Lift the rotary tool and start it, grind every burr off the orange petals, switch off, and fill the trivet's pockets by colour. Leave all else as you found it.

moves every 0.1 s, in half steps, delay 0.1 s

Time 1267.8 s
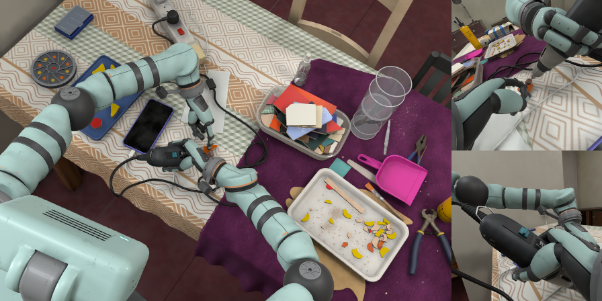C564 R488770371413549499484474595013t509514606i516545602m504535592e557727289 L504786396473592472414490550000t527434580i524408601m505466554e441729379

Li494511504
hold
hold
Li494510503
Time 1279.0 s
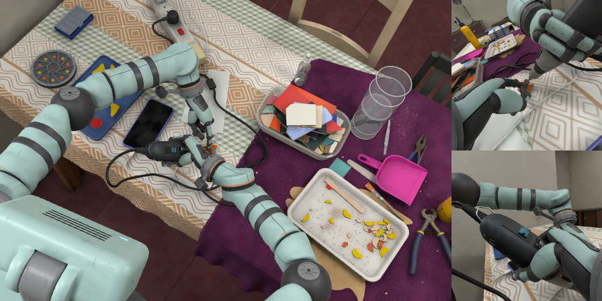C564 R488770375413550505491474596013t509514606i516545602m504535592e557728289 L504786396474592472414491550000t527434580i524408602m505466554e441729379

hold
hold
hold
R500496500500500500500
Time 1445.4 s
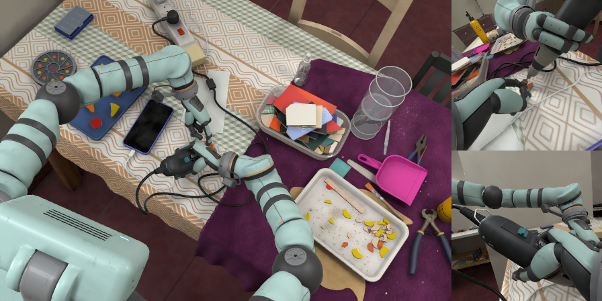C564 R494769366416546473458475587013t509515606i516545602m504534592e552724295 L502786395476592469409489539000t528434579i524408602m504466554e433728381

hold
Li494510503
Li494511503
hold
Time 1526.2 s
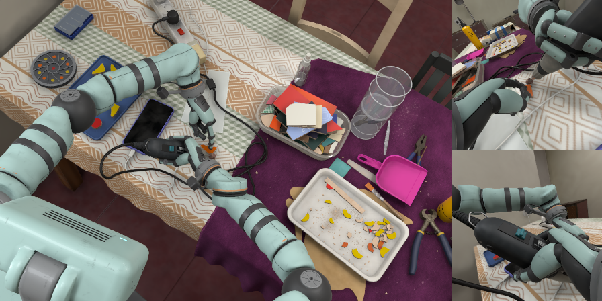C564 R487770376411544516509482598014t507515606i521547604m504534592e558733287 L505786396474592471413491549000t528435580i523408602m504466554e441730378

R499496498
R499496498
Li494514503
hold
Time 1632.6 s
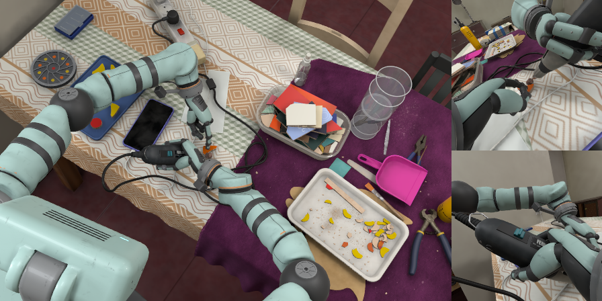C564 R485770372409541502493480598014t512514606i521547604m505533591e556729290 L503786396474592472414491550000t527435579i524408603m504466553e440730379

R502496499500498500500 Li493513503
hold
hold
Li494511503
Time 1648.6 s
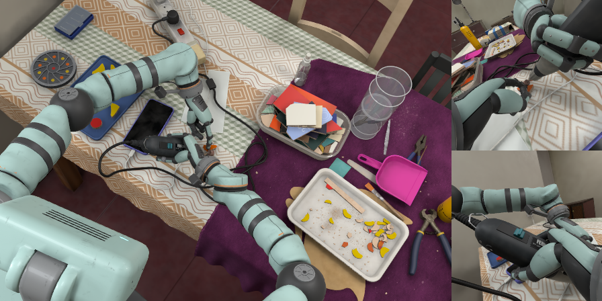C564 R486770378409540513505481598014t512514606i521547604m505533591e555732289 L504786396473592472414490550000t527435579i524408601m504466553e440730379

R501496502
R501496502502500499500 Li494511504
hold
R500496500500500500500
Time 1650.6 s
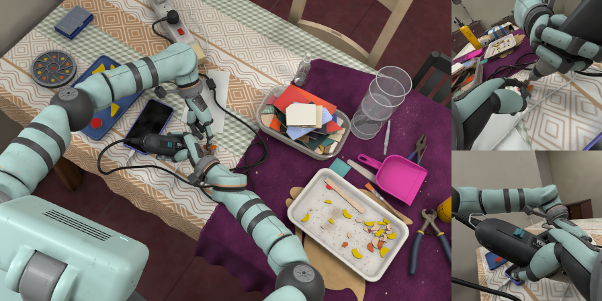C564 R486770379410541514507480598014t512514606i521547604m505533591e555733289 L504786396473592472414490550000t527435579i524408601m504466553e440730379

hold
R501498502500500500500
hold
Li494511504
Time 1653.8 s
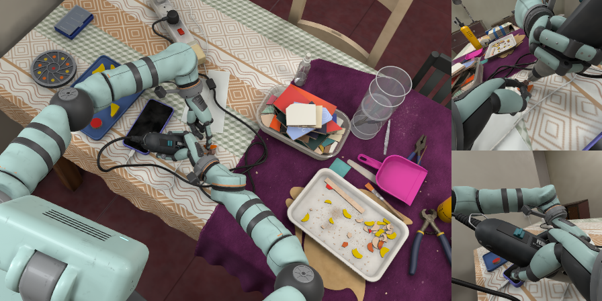C564 R486770380410541516509481598014t512514606i521547604m505533591e555734289 L504786396474592472414491550000t527435579i524408602m504466553e440730379

hold
R500496500
R500496500500500500500
hold
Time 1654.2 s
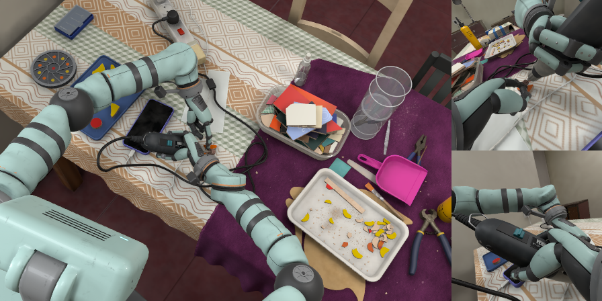C564 R486770380410541516509481598014t512514606i521547604m505533591e555734289 L503786396474592472414491550000t527435579i524408602m504466553e440730379

hold
R501496502502500499500
hold
hold
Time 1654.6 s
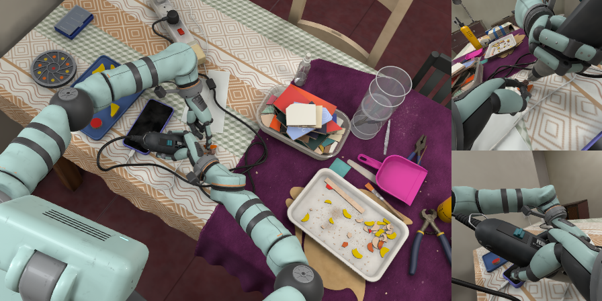C564 R486770380410541517510480598014t512514606i521547604m505533591e554734289 L503786396474592472414491550000t527435579i524408602m504466553e440730379

R500496500500500500500
hold
hold
Li494511503
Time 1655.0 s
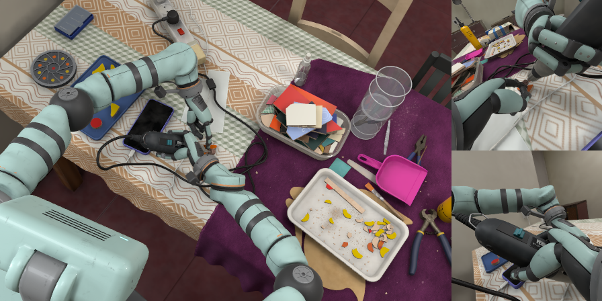C564 R486770380410541518510480598014t512514606i521547604m505533591e554734289 L503786396474592472414491550000t527435579i524408602m504466553e440730379

hold
hold
hold
R501498502500500500500
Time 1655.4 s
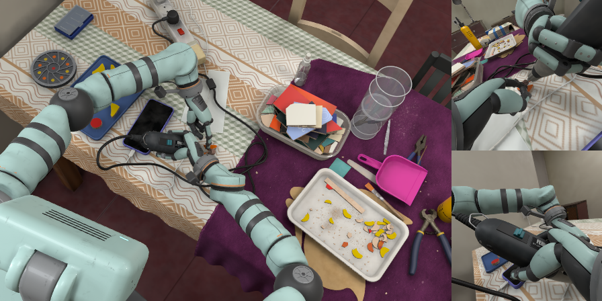C564 R486770380410541518510480598014t512514606i521547604m505533591e554734289 L504786396474592472414491550000t527435579i524408602m504466553e440730379

hold
hold
hold
hold
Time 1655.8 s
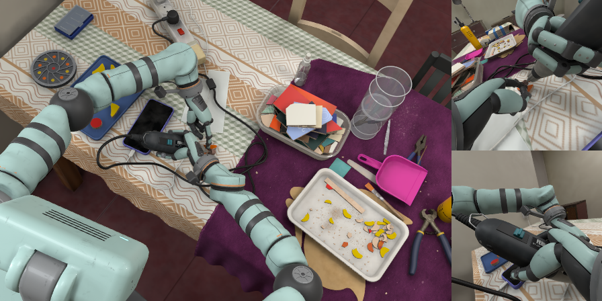C564 R486770381410541518511481597014t512514606i521547604m505533591e554735289 L504786396474592472414491550000t527435579i524408602m504466553e440730379

hold
R500496500500500500500
hold
hold
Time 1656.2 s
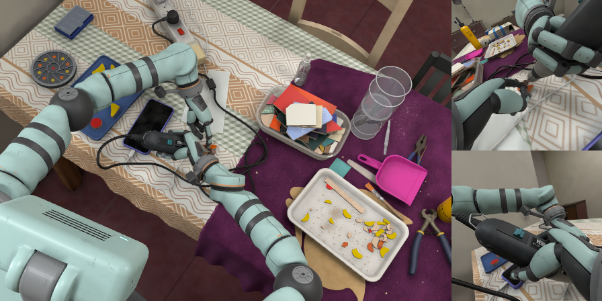C564 R486770381410540519512481597014t512514606i521547604m505533591e554735289 L504786396474592472414491550000t527435579i524408602m504466553e440730379

hold
R501496502
R501496502502500499500
hold
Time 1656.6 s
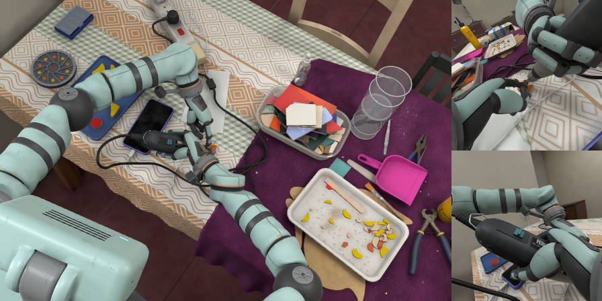C564 R486770381411541519512481597014t512514606i521547604m505533591e554735289 L504786396474592472414491550000t527435579i524408602m504466553e440730379

hold
R500498500500500500500
hold
hold
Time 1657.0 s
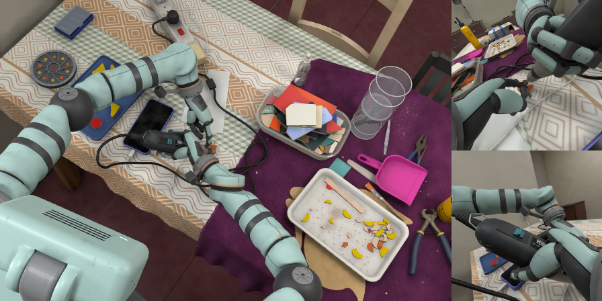C564 R486770381411541520512480597014t512514606i521547604m505533591e554735289 L504786396474592472414491550000t527435579i524408602m504466553e440730379

hold
hold
R501496502500500500500
hold
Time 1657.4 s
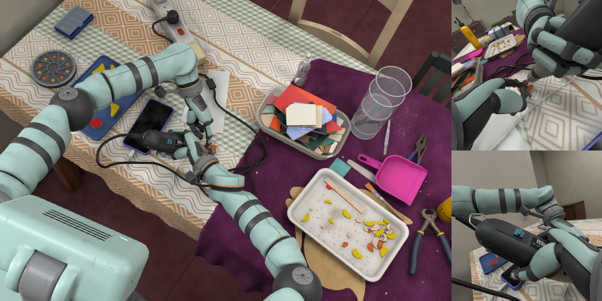C564 R486770381411541520512480597014t512514606i521547604m505533591e554735289 L504786396474592472414491550000t527435579i524408602m504466553e440730379

hold
hold
hold
hold
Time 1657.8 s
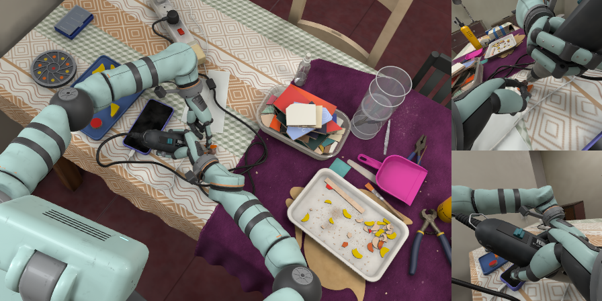C564 R486770381411541520513480597014t512514606i521547604m505533591e554735289 L504786396474592472414491550000t527435579i524408602m504466553e440730379

hold
hold
R500496500
hold
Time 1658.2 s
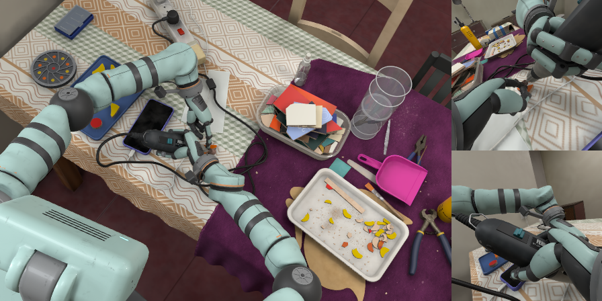C564 R486770381411541520513480597014t512514606i521547604m505533591e554735289 L504786396474592472414491550000t527435579i524408602m504466553e440730379

R500496500499500498500
hold
R500496500500500500500
hold
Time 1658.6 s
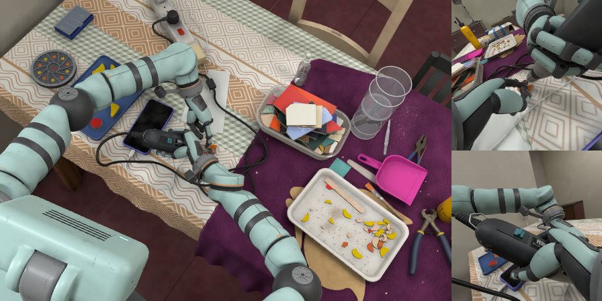C564 R486770381411541520513481597014t512514606i521547604m505533591e554735289 L504786396474592472414491550000t527435579i524408602m504466553e440730379

R500498500
R500498500502500499500
hold
Li494510503
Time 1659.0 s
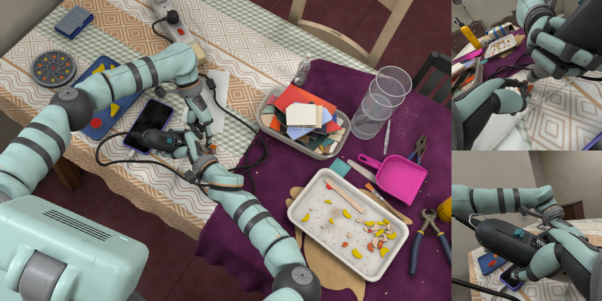C564 R486770382411541521514480597014t512514606i521547604m505533591e554736289 L504786396474592472414491550000t527435579i524408602m504466553e440730379

hold
hold
hold
hold
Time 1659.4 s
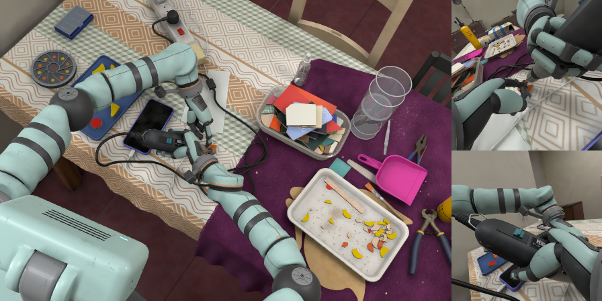C564 R486770382411541521514480597014t512514606i521547604m505533591e554736289 L503786396474592472414491550000t527435579i524408602m504466553e440730379

hold
hold
hold
hold
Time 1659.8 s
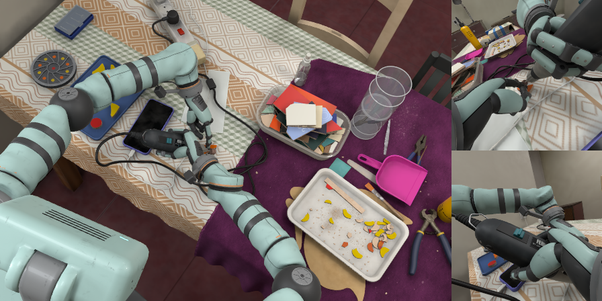C564 R486770382411541521514480597014t512514606i521547604m505533591e554736289 L503786396474592472414491550000t527435579i524408602m504466553e440730379

Li494511503
hold
hold
hold
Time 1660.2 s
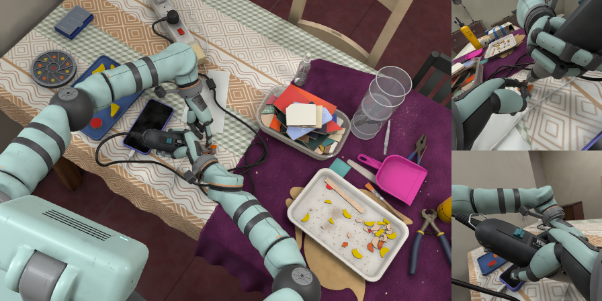C564 R486770382411541521514480597014t512514606i521547604m505533591e554736289 L504786396474592472414491550000t527435579i524408602m504466553e440730379

hold
R503496500
hold
hold
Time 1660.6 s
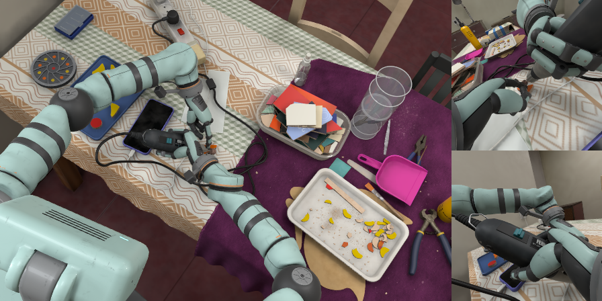C564 R486770382411541521514480597014t512514606i521547604m505533591e554736289 L504786396474592472414491550000t527435579i524408602m504466553e440730379

R500498500
hold
hold
hold
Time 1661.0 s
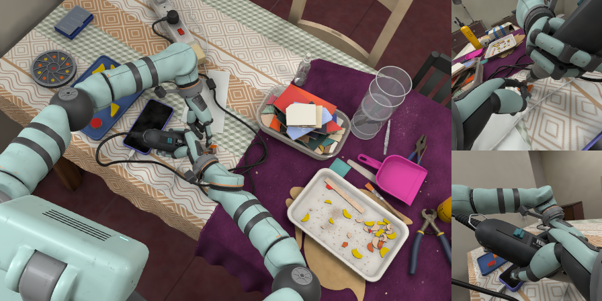C564 R486770382411541521514480597014t512514606i521547604m505533591e554736289 L504786396474592472414491550000t527435579i524408602m504466553e440730379

hold
hold
hold
hold
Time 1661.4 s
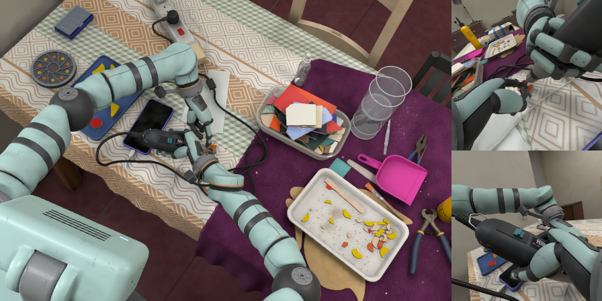C564 R486770382411541521514480597014t512514606i521547604m505533591e554736289 L504786396474592472414491550000t527435579i524408602m504466553e440730379

hold
hold
hold
hold
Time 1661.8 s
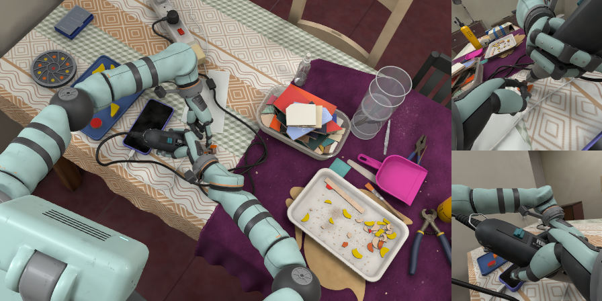C564 R486770382411541521514480597014t512514606i521547604m505533591e554736289 L504786396474592472414491550000t527435579i524408602m504466553e440730379

hold
hold
hold
hold
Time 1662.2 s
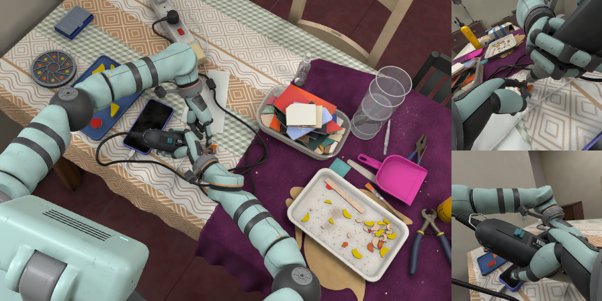C564 R486770382411541521514480597014t512514606i521547604m505533591e554736289 L504786396474592472414491550000t527435579i524408602m504466553e440730379

hold
hold
hold
R501496502
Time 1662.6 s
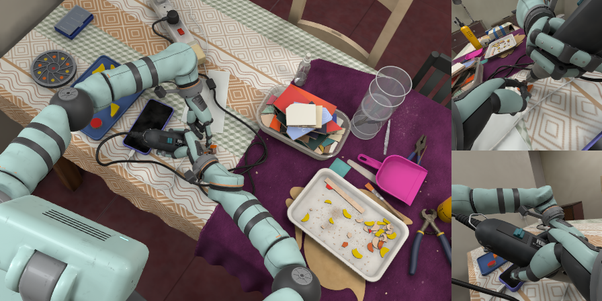C564 R486770382411541521514480597014t512514606i521547604m505533591e554736289 L504786396474592472414491550000t527435579i524408602m504466553e440730379

hold
hold
R502498499
hold
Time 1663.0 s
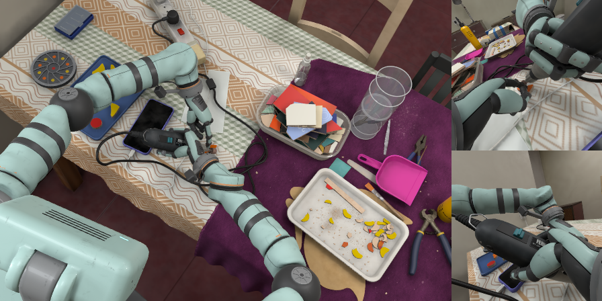C564 R486770382411541521514480597014t512514606i521547604m505533591e554736289 L504786396474592472414491550000t527435579i524408602m504466553e440730379

hold
hold
hold
hold
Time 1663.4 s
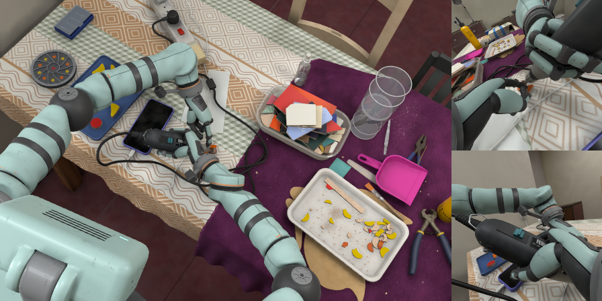C564 R487770382411541521514480597014t512514606i521547604m505533591e554736289 L504786396474592472414491550000t527435579i524408602m504466553e440730379

Li494510503
hold
hold
hold
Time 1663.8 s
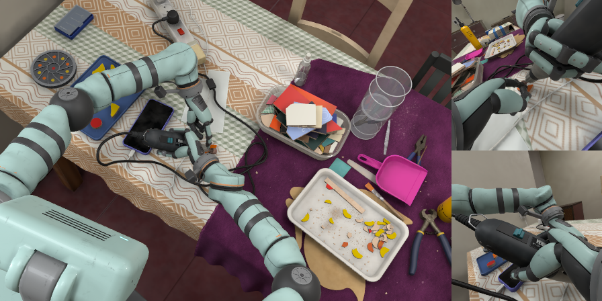C564 R487770382411541521514480597014t512514606i521547604m505533591e554736289 L503786396474592472414491550000t527435579i524408602m504466553e440730379

hold
hold
hold
hold
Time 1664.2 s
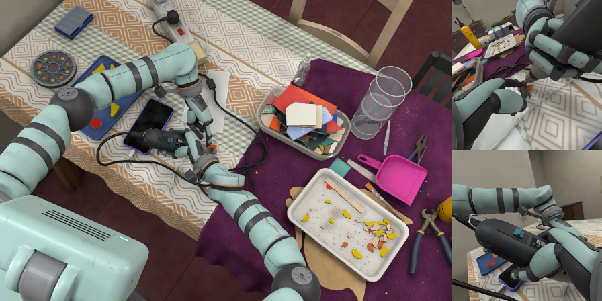C564 R487770382411541521514480597014t512514606i521547604m505533591e554736289 L503786396474592472414491550000t527435579i524408602m504466553e440730379

hold
hold
hold
Li494511503
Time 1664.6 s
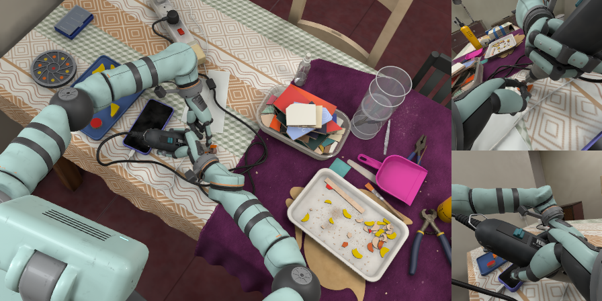C564 R487770382411541521514480597014t512514606i521547604m505533591e554736289 L503786396474592472414491550000t527435579i524408602m504466553e440730379

R501496502
hold
hold
hold
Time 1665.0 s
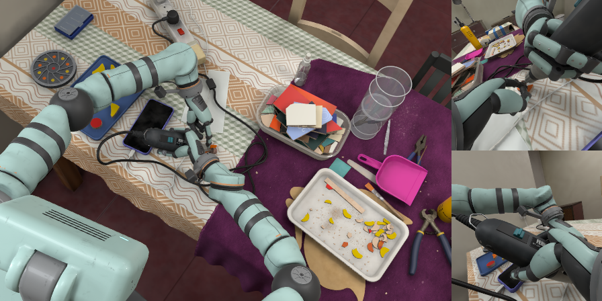C564 R487770382411541521514480597014t512514606i521547604m505533591e554736289 L504786396474592472414491550000t527435579i524408602m504466553e440730379

hold
R500498497500498500500
hold
hold
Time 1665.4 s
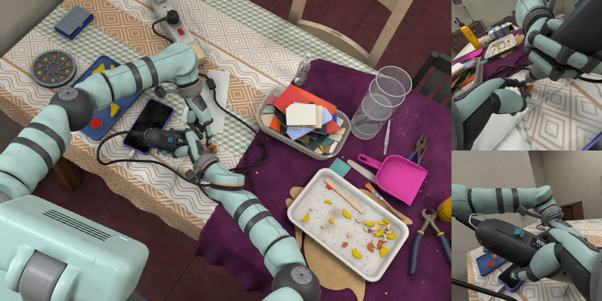C564 R487770382411541521514480597014t512514606i521547604m505533591e554736289 L504786396474592472414491550000t527435579i524408602m504466553e440730379

R500496500500498500500
hold
hold
R502498499
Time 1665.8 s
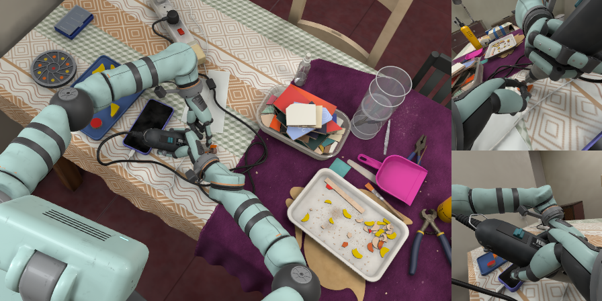C564 R487770382411541521514481597014t512514606i521547604m505533591e554735289 L504786396474592472414491550000t527435579i524408602m504466553e440730379

hold
hold
R500496500
hold
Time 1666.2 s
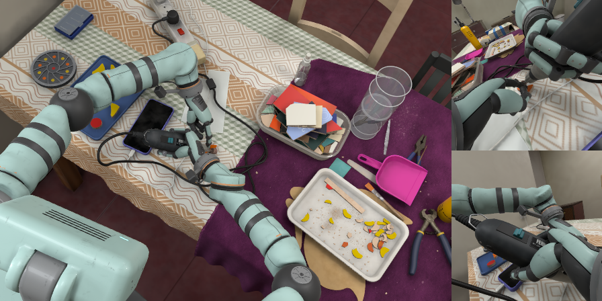C564 R487771382411541521514481597014t512514606i521547604m505533591e554735289 L504786396474592472414491550000t527435579i524408602m504466553e440730379

hold
hold
hold
hold
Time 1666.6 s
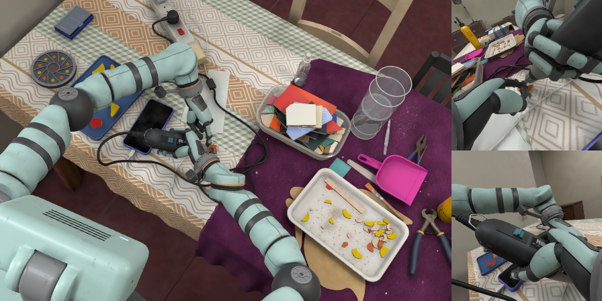C564 R487770382411541521514481597014t512514606i521547604m505533591e554735289 L504786396474592472414491550000t527435579i524408602m504466553e440730379

hold
hold
hold
hold
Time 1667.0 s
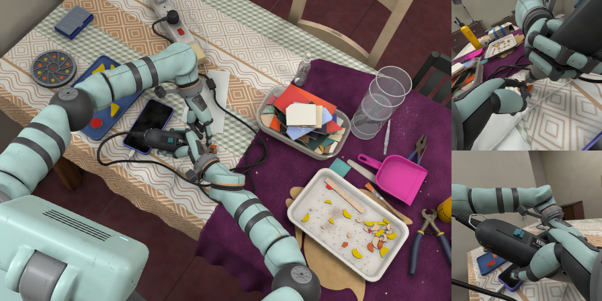C564 R487770382411541521514481597014t512514606i521547604m505533591e554735289 L504786396474592472414491550000t527435579i524408602m504466553e440730379

R501498502 Li494510502
hold
hold
Li494510503
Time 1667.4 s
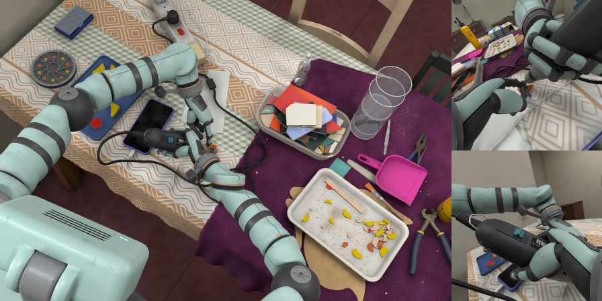C564 R487771382411541521514481597014t512514606i521547604m505533591e553735289 L504786396474592472414490550000t527435579i524408601m504466553e440730379

hold
hold
hold
R502496499 Li494511504
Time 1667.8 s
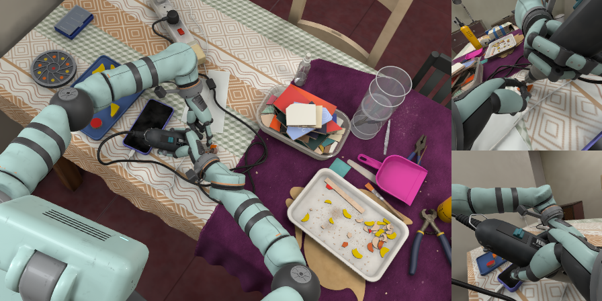C564 R487771382411541521514481597014t512514606i521547604m505533591e553735289 L503786396474592472414490550000t527435579i524408601m504466553e440730379

Li494512504
Li494511504
hold
Li494511503
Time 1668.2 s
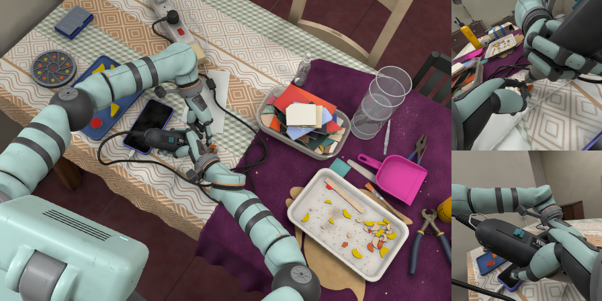C564 R487771382411541521514481597014t512514606i521547604m505533591e554735289 L504786396474592472414490550000t527435579i524408602m504466553e440730379

Li494510503
Li494511503
hold
hold
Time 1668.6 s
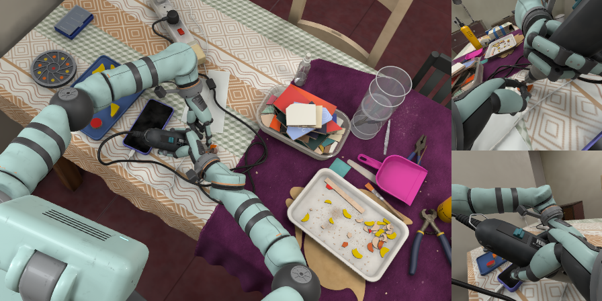C564 R487771382411541521514481597014t512514606i521547604m505533591e554735289 L504786396474592472414491550000t527435579i524408602m504466553e440730379

hold
R500498500
hold
Li494510502
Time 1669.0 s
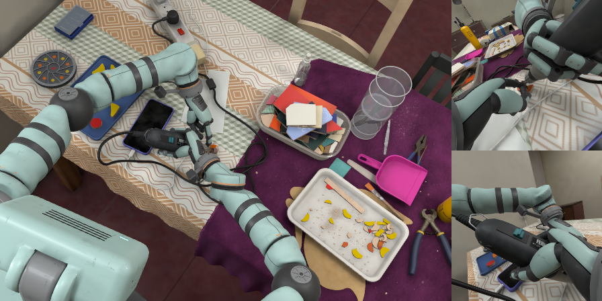C564 R487771382411541521514481597014t512514606i521547604m505533591e553735289 L504786396474592472414491550000t527435579i524408602m504466553e440730379

hold
hold
Li494511503
Li494512503
